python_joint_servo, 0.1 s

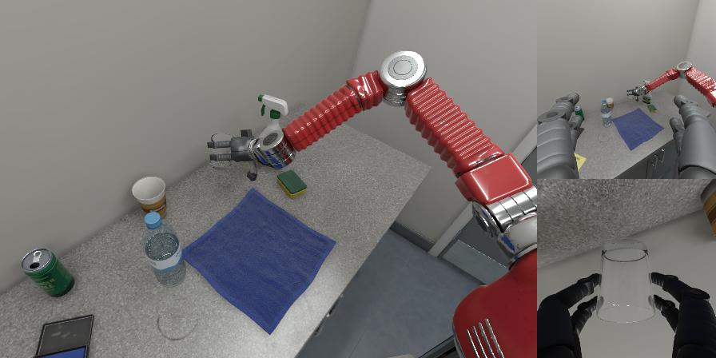R joints -32 114 6 98 -146 53 -144, 546 -697 1065, 54 -68 -50, 84 48 26, 66, tips 19 -42 147, 18 39 146, -18 42 146, -18 -44 147. L joints 68 25 -11 114 -83 77 -95, 443 59 1420, 20 -97 -12, -98 -19 -6, 126, tips 18 74 147, 18 -74 147, -18 -74 147, -18 74 147. Torso joints 478. Camera 573 22 1672, -16 -68 -72, -98 17 6
right.servo_j([-0.556, 1.982, 0.097, 1.717, -2.554, 0.932, -2.508])
right.gripper.move(0.066)
right.move_thumb(0.019, -0.042, 0.147)
right.move_index(0.018, 0.039, 0.146)
right.move_middle(-0.018, 0.042, 0.146)
right.move_ring(-0.018, -0.044, 0.147)
left.servo_j([1.188, 0.432, -0.185, 1.994, -1.446, 1.349, -1.652])
left.gripper.move(0.126)
left.move_thumb(0.018, 0.074, 0.147)
left.move_index(0.018, -0.074, 0.147)
left.move_middle(-0.018, -0.074, 0.147)
left.move_ring(-0.018, 0.074, 0.147)
torso.move(0.478)

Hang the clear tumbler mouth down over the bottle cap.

right.servo_j([-0.388, 1.886, 0.052, 1.751, -2.553, 0.853, -2.528])
right.gripper.move(0.051)
right.move_thumb(0.018, -0.018, 0.142)
right.move_index(0.018, 0.006, 0.137)
right.move_middle(-0.018, 0.009, 0.139)
right.move_ring(-0.018, -0.009, 0.139)
left.servo_j([1.186, 0.433, -0.184, 1.996, -1.447, 1.348, -1.652])
